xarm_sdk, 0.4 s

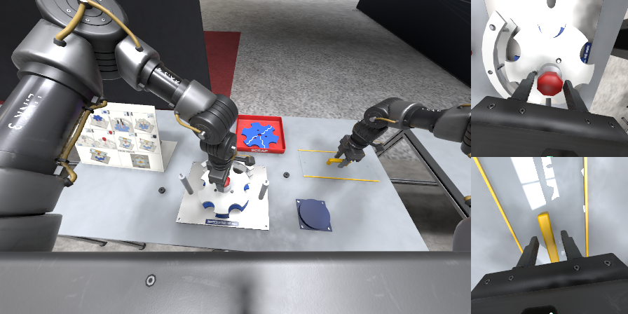R 542 -494 24, 0 0 -100, -100 8 0, 45. L 383 41 130, 0 0 -100, -96 28 0, 57. Base. Head 0 54. Camera 123 -1 640, 58 0 -81, 0 -100 0
right.set_servo_cartesian([542.2, -493.9, 23.9, -179.8, 0.2, -94.8])
right.set_gripper_position(345)
left.set_servo_cartesian([383.0, 41.2, 130.5, 179.8, 0.0, -106.1])
left.set_gripper_position(444)
base.move(0.0, 0.0, 0.0)
head.move(-0.1, 54.3)

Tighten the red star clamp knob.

right.set_servo_cartesian([542.4, -493.8, 24.0, -179.8, 0.1, -94.8])
left.set_servo_cartesian([383.2, 41.1, 130.1, 180.0, -0.1, -48.9])
